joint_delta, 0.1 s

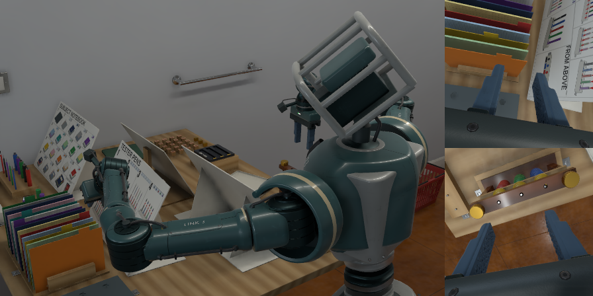R joints 92 71 -84 82 -90 97 123, 466 -477 282, 1 0 -100, 93 -37 0, 60. L joints 81 51 -78 89 67 -52 -155, 651 243 290, 68 -23 -70, -31 -95 1, 35. Torso joints 490. Base. Camera -472 1038 994, 60 -70 -38, -76 -65 -1

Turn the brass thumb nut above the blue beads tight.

R506525508542509517517500 L500499500499500500500500 B500500500
